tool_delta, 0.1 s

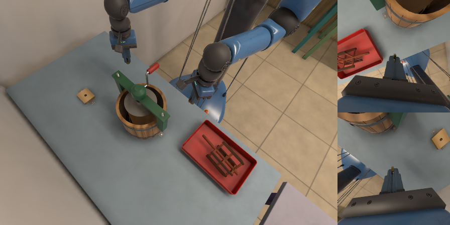R -155 558 513, -3 100 -3, -98 -4 -20, 4. L 127 557 316, -9 100 -3, -21 1 98, 4. Base. Camera 739, 4 91 42, 100 -5 0

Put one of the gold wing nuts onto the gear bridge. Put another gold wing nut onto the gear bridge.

R528517459500500483496 L537486466499500500496 B500500500
